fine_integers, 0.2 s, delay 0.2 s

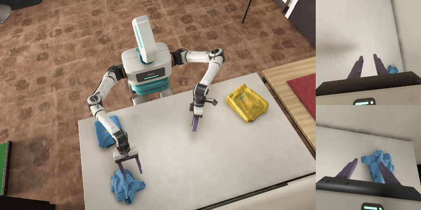R 739 -265 140, 59 1 -81, 2 -100 0, 84. L 585 157 201, 40 -23 -89, 84 -29 45, 40. Base. Camera 1013 -99 1344, -49 7 -87, 26 96 -7
73934,-26469,14011,-29812,-245,-9747,8399,58547,15715,20144,22096,15439,2760,4020,0,0,0

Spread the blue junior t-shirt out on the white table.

76299,-23952,9665,-29737,-237,-10077,5908,58559,15727,20133,22094,15438,2754,4020,-21,2,0
